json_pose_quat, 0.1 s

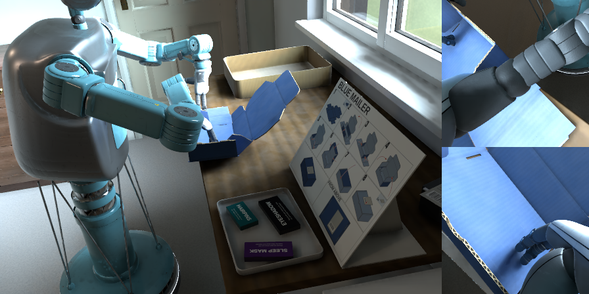R 375 -39 784, -34 -3 -94, 93 13 -34, 81, tips 15 2 125, 21 104 123, 4 93 125. L 424 266 805, 5 41 -91, 12 90 42, 96, tips 122 -2 32, 27 -143 96, 6 -149 107. Base. Camera 415 -1221 1457, 3 86 -50, 99 -10 -10
{"right": {"position": [0.375, -0.039, 0.784], "rotation": [0.120, -0.648, -0.741, 0.127], "gripper": 0.081, "thumb": [0.015, 0.002, 0.125], "index": [0.021, 0.104, 0.123], "middle": [0.004, 0.093, 0.125]}, "left": {"position": [0.424, 0.266, 0.805], "rotation": [0.013, 0.064, 0.975, 0.213], "gripper": 0.096, "thumb": [0.122, -0.002, 0.032], "index": [0.027, -0.143, 0.096], "middle": [0.006, -0.149, 0.107]}, "base": [0.000, 0.000, 0.000]}

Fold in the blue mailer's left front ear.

{"right": {"position": [0.365, -0.042, 0.771], "rotation": [0.137, -0.643, -0.737, 0.159], "gripper": 0.068, "thumb": [0.015, -0.001, 0.125], "index": [0.021, 0.095, 0.126], "middle": [0.004, 0.095, 0.125]}, "left": {"position": [0.425, 0.234, 0.804], "rotation": [0.014, 0.062, 0.975, 0.213], "thumb": [0.122, -0.001, 0.031], "index": [0.026, -0.144, 0.096], "middle": [0.004, -0.151, 0.105]}}
